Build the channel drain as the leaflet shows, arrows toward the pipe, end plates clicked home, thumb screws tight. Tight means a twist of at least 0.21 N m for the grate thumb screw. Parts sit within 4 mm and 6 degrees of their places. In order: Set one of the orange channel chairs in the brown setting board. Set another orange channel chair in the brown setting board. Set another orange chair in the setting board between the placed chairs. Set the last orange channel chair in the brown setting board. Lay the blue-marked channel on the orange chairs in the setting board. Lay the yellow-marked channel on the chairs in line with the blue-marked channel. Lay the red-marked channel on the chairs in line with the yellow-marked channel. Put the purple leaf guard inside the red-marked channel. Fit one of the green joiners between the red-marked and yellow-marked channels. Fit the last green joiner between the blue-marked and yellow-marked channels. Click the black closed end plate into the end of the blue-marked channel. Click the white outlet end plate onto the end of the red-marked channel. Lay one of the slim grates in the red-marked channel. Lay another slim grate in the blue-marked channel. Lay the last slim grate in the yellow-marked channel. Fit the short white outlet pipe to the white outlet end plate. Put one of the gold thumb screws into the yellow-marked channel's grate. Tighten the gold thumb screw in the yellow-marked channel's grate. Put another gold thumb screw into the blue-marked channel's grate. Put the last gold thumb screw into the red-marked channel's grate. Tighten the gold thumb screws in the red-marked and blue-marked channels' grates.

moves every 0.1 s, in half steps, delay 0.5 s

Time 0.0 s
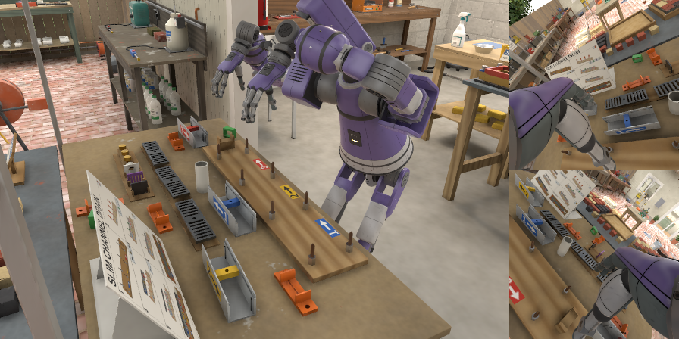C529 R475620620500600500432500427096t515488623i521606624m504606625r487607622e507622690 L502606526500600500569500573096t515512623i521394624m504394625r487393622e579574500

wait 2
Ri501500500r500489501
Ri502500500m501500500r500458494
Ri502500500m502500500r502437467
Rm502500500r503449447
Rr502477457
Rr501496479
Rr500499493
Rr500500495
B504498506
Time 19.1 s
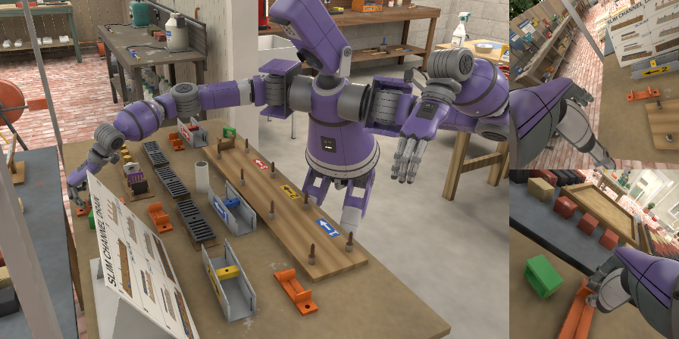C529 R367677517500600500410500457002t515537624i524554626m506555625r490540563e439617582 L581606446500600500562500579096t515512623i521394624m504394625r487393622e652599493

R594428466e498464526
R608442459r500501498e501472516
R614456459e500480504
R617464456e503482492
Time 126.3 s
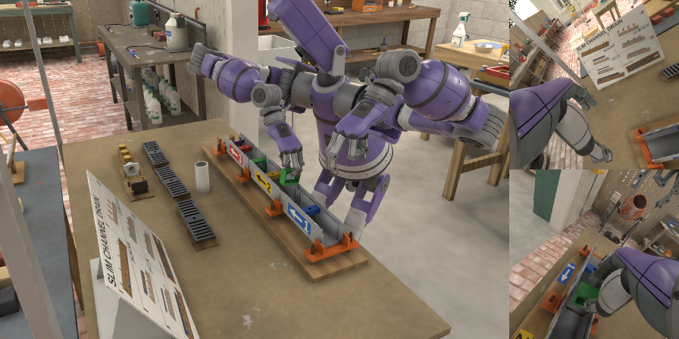C529 R524644509507600503544500410018t515530624i524563626m506564625r490543556e458583582 L550606449500600500580500560078t515500624i524407625m506407625r490460566e631597478

R500514500
R502510502
R504506502
R500504500504500494500
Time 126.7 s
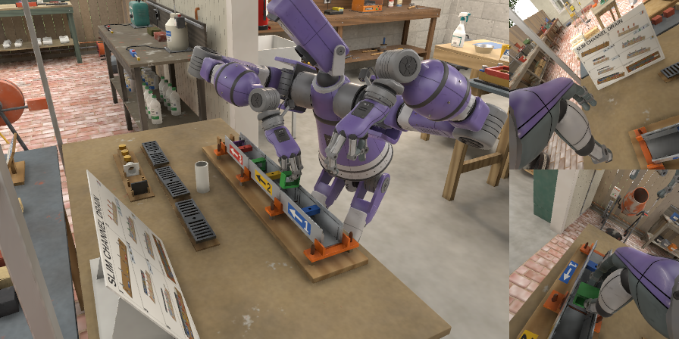C529 R524647509510599507542502409018t515530624i524563626m506564625r490543556e457586581 L550606449500600500580500560078t515500624i524407625m506407625r490460566e631597478

R496504496505500488500
R492504495505500488500
R492506497505500490500
R496506498504500494500
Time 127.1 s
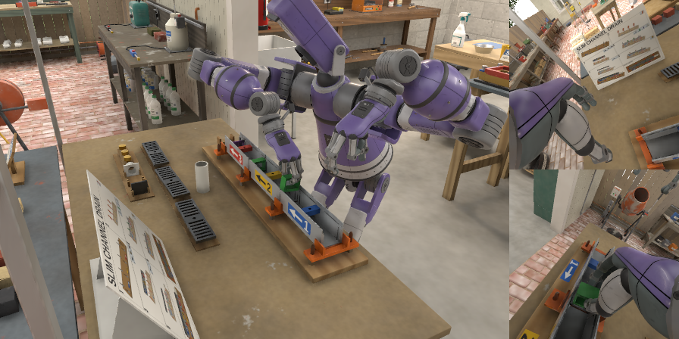C529 R525649509510599507542502409018t515530624i524563626m506564625r490543556e457587580 L550606449500600500580500560078t515500624i524407625m506407625r490460566e631597478

R498506500e502500498
R500506500
R500506500
R500506500
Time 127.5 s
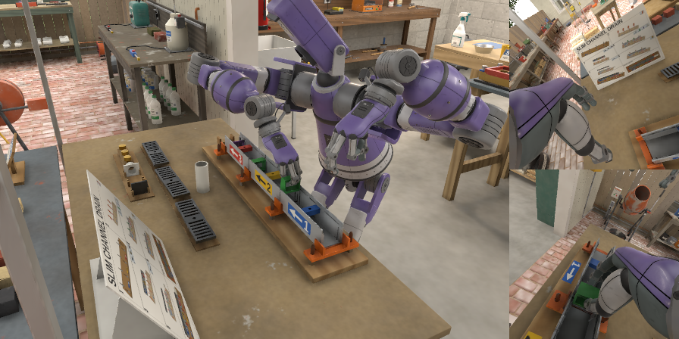C529 R524650509519598511542502409018t515530624i524563626m506564625r490543556e455591581 L549606449500600500580500560078t515500624i524407625m506407625r490460566e631597478

hold
hold
hold
R500510500
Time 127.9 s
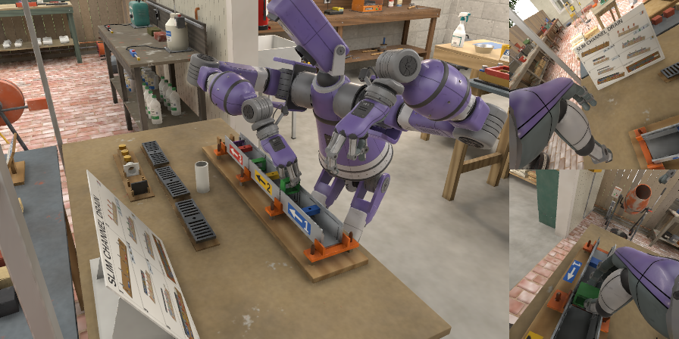C529 R524652509520597511542502409018t515530624i524563626m506564625r490543556e455592581 L550606449500600500580500560078t515500624i524407625m506407625r490460566e631597478

R500520500
R500526500
R502530500
R502530498
R500524500
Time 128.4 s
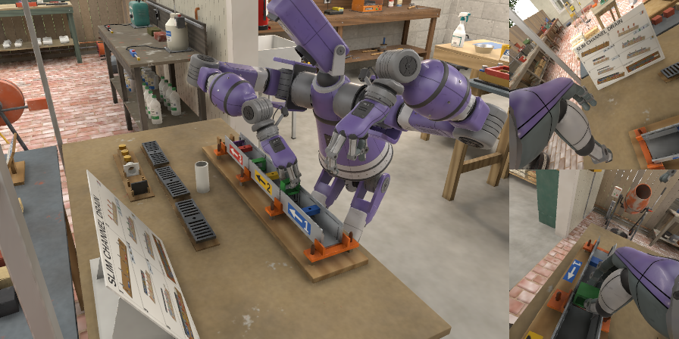C529 R524652509519597511542502409018t515530624i524563626m506564625r490543556e455592581 L550606449500600500580500560078t515500624i524407625m506407625r490460566e631597478

R500516500
R500510500
hold
R500502500
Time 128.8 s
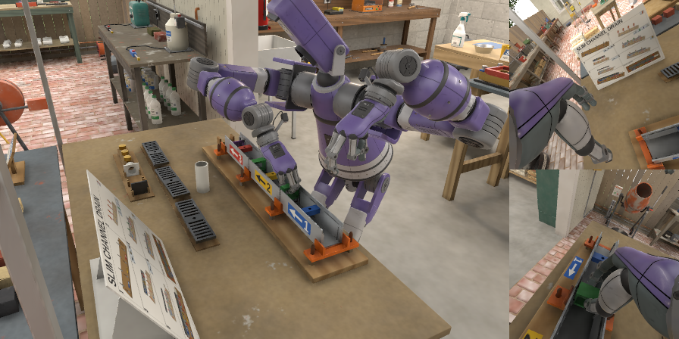C529 R524658509520597512542502409018t514530624i524563626m506563625r490543556e455596579 L550606449500600500580500560078t515500624i524407625m506407625r490460566e631597478

hold
hold
Rt502508498i499495499m500497499
R500500500t500501500i500499500m500499500
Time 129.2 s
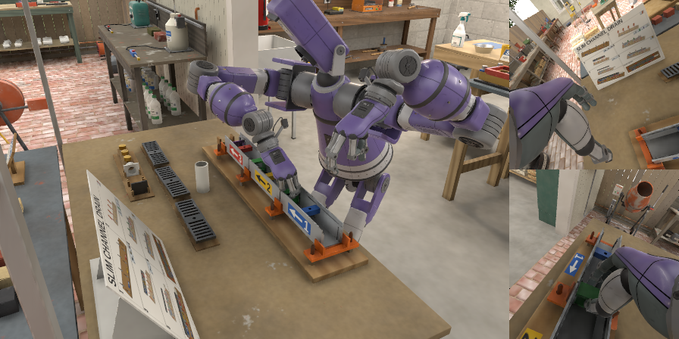C529 R524661509520597511542502409019t515529624i524564626m506563625r490543556e455597579 L550606449500600500580500560078t515500624i524407625m506407625r490460566e631597478

R500498500t500499500i500501500m500501500
R500494500t500499500i500502500m500502500
R500476500t500498500i500502500m500503500e504482502
R496454502t500498500i500503500m500503500e503474510
R471434510498500504500t500494500i500507500m500507500r500498504e492470537
R437428518495500510500r500499505e486472559
R409444526495500512500t501496500r500499506e477486580
R402464530495500510500r500499506e479500579
R431482520
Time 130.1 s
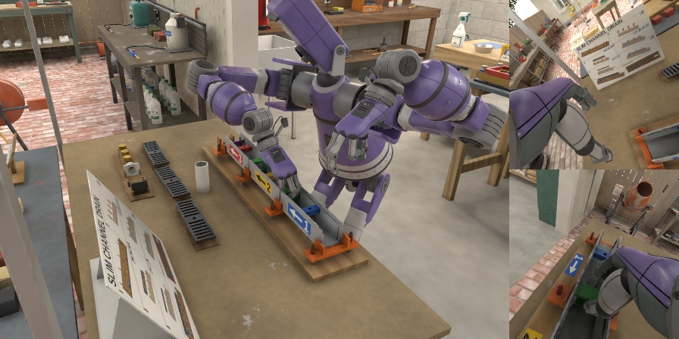C529 R524658509519597511542502409024t514527624i524566626m506566626r490543556e455594580 L549606449500600500580500560078t515500624i524407625m506407625r490460566e631597478

R476494506500498504500r500499503
hold
R502500498500500500500r500500501
hold
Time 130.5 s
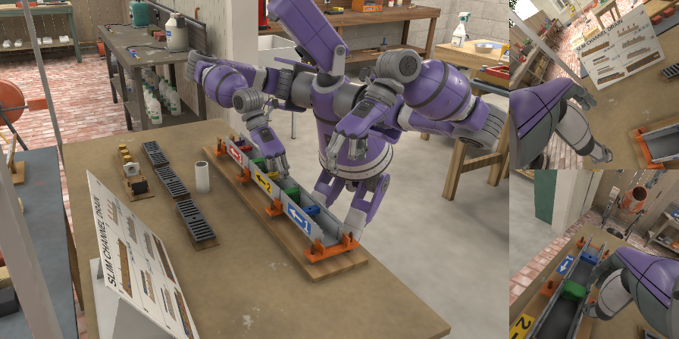C529 R509645513513599508542502409036t515522624i524572626m506572626r490542561e451590595 L550606449500600500580500560078t515500624i524407625m506407625r490460566e631597478

hold
R451494515498500506500t500503500i500496500m500497500
R402488528495500510500t500505500i500493500m500494500
R380490536493500512500t500505500e491516575
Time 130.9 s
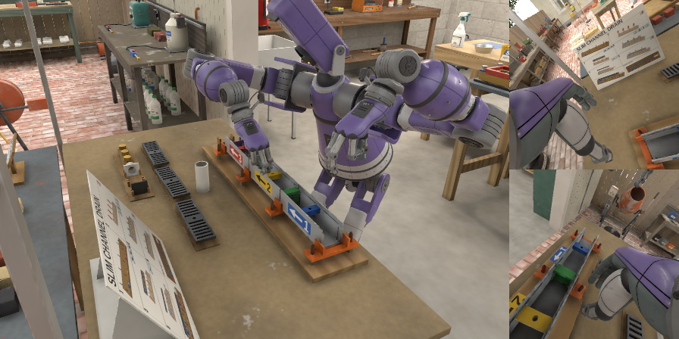C529 R503643514510599507543502410036t515521624i524572626m506573626r490540565e450591597 L550606449500600500580500560078t515500624i524407625m506407625r490460566e631597478

R376494538495498512500t500505500i500494500m500494500
R380496536495498512500t500504500m500496500
R382498534495500512500t500502499i500497499m500498499
R378500534495500512500t500507498i499496498m500496498r500500499e501518544
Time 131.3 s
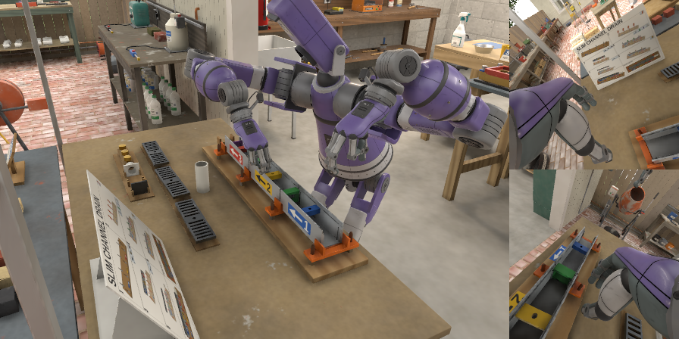C529 R496642516508600506542502409033t515523624i524571626m506571626r490540566e449593604 L550607449500600500580500560078t515500624i524407625m506407625r490460566e631597478

R380506534495500512500t500501500i500499500m500499500r500500501e502514534
R380510534495500512500t500504500i500498500m500497500r500500499e502516528
R384512533495500512500t501508498i500497499m500496499r500500497e501516522
R384514533495500514500t500499500i500502500m500501500r500500501e501512514
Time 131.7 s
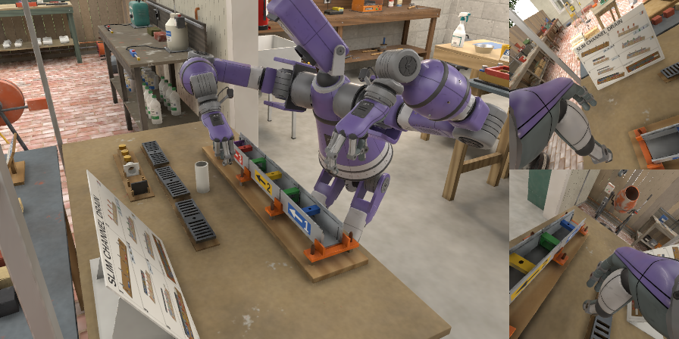C529 R469641524499600501543501410020t515528624i524564626m506564626r490540566e448598618 L550606449500600500580500560078t515500624i524407625m506407625r490460566e631597478

R384522535495498514500t499496501r500500502e498514506
R384530535495498512500r500500502e498518502
R390536531493500512500e498518494
R402550528493500514500
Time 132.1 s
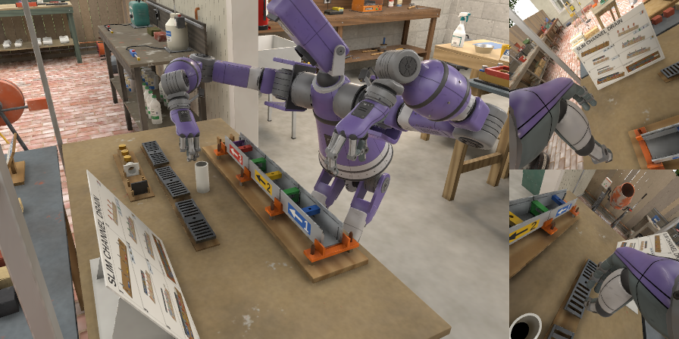C529 R442642531491600496543500410014t515532624i524561625m506562625r490540565e448601625 L550606449500600500580500560078t515500624i524407625m506407625r490460566e631597478

R423556521495500512500
R455552513497500508500
R482536503
R496518500
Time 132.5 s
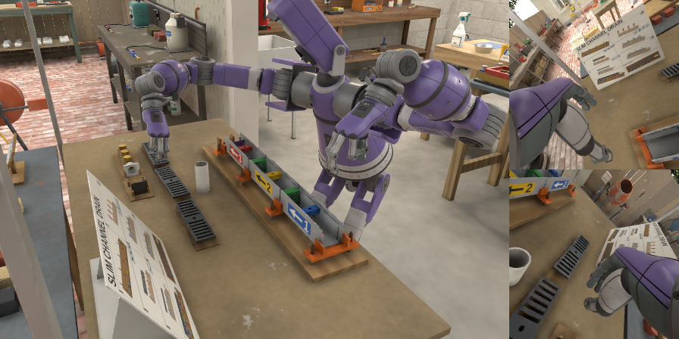C529 R417647538482598492544500410017t515531624i524563625m506563625r490540566e448605625 L550606449500600500580500560078t515500624i524407625m506407625r490460566e631597478

R500506500500500502500
hold
hold
R500518500
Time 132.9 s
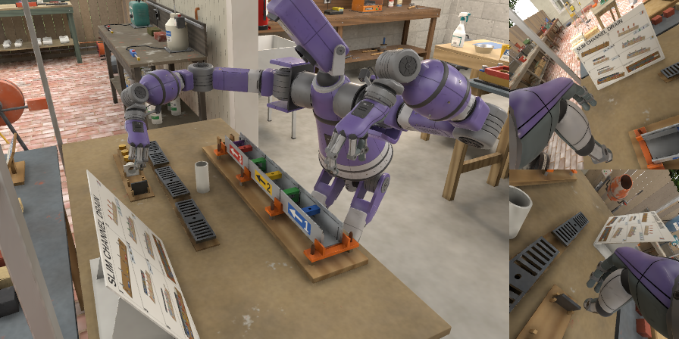C529 R403658542476596488544500410018t515530624i524563625m506563625r490540566e447610624 L549606449500600500580500560078t515500624i524407625m506407625r490460566e631597478

R500538500
R500548500
R500544500
R500538500
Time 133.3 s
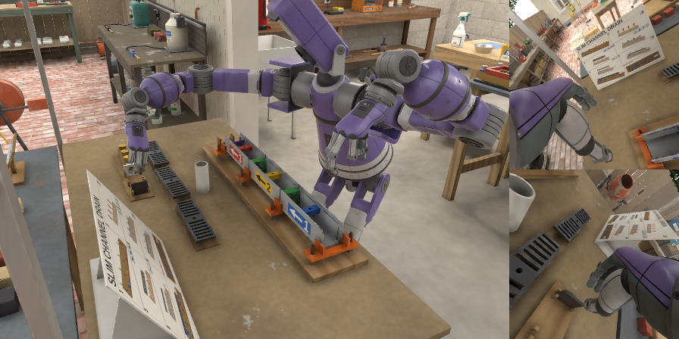C529 R403660542475596488544500410018t515530624i524563625m506563625r490540566e447610624 L550606449500600500580500560078t515500624i524407625m506407625r490460566e631597478

R500530500
R500518500
R500512500
Re498494496
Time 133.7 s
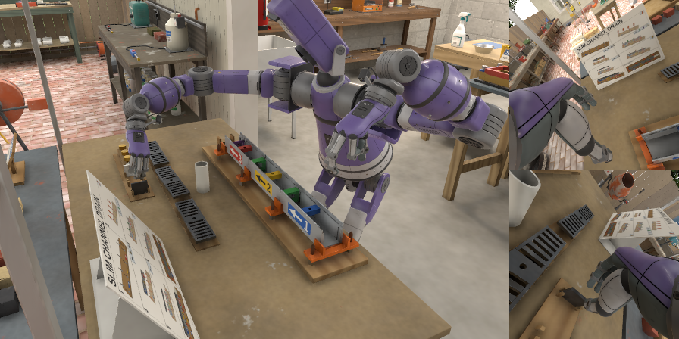C529 R402668542475596488544500410018t515530624i524563625m506563625r490540566e447614624 L550606449500600500580500560078t515500624i524407625m506407625r490460566e631597478

hold
hold
R502500500
hold
